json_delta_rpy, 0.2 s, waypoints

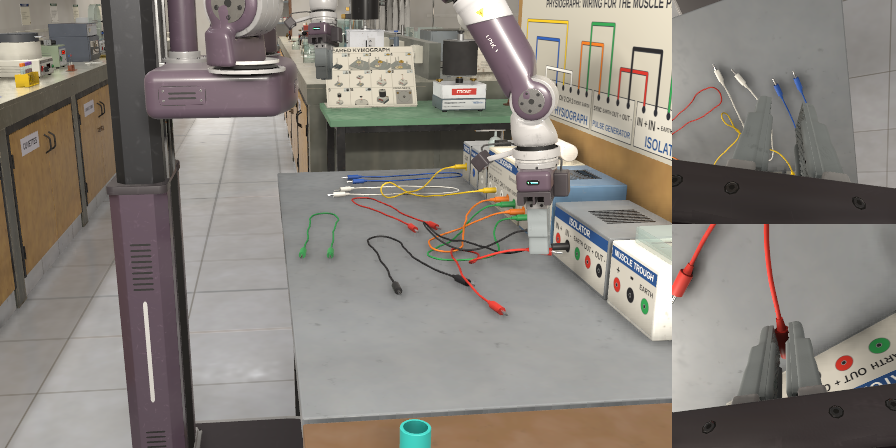R 505 -407 859, 9 -4 -100, 45 89 0, 11. L 241 469 1048, -1 -19 -98, 42 89 -17, 24. Base. Camera 93 -1497 1217, 8 96 -28, 100 -9 -1

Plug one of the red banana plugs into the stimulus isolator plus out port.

{"right": {"position": {"x": 22.7, "y": 20.9, "z": -9.7}, "rotation": {"roll": 0.4, "pitch": -0.5, "yaw": 19.5}, "grip": 0.00}, "left": {"position": {"x": 0.0, "y": 0.0, "z": 0.1}}, "base": {"forward": 0.1, "left": 0.0, "turn_left": 0.0}}
